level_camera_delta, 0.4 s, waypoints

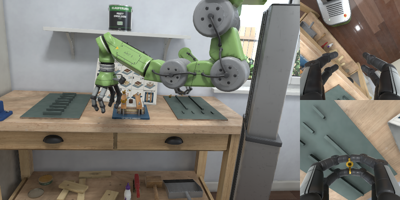R 228 363 1475, 0 100 1, -80 0 60, 0, tips 18 -8 130, 18 7 130, -18 7 130, -18 -8 130. L -162 299 933, 0 100 1, -56 0 -83, 60, tips 18 38 147, 18 -38 147, -18 -38 146, -18 38 146. Base. Camera 1323, 2 27 96, 100 -6 0

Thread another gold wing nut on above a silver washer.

R390471475499500501500t500516487i500475478m500474479r500526479 L499500500500500500501t500501499i500500500m500500500r500500500 B500500500
